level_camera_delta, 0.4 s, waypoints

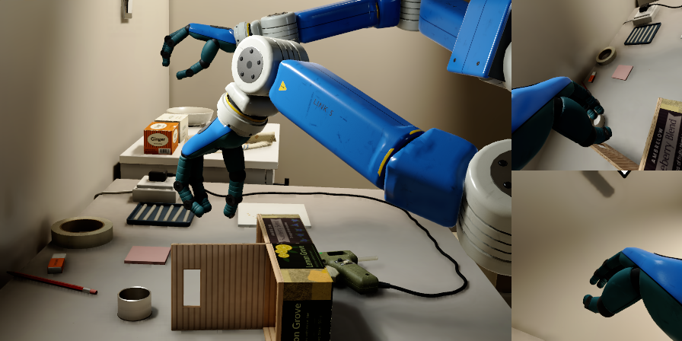R -158 105 1264, -66 75 2, -74 -66 17, 23, tips 16 30 123, 21 66 124, 4 71 124. L -47 256 823, 9 99 5, 88 -5 -48, 26, tips 15 -26 124, 21 -66 125, 4 -67 125. Base. Camera 1167, 1 24 97, 100 -3 0

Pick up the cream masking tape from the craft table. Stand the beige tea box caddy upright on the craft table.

R456540467494520470512t500491502i500506502m500501501 L499498489504532497501t500500500i500499500m500500500 B500500500
